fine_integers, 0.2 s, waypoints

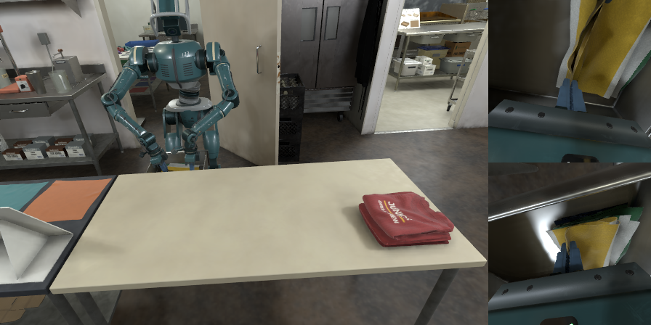R 478 -69 715, 0 27 -96, -100 -1 -1, 3. L 491 70 719, 0 -9 -100, -100 0 0, 3. Base. Camera 1708 356 1524, -85 0 -53, 2 100 -5
47759,-6933,71490,-20844,20662,2748,346,49143,7034,71941,21715,-21768,917,270,0,0,0

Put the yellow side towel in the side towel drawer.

47903,-6905,71394,-20890,20694,2668,1781,49195,7039,71791,21711,-21770,908,1770,5,-1,-2
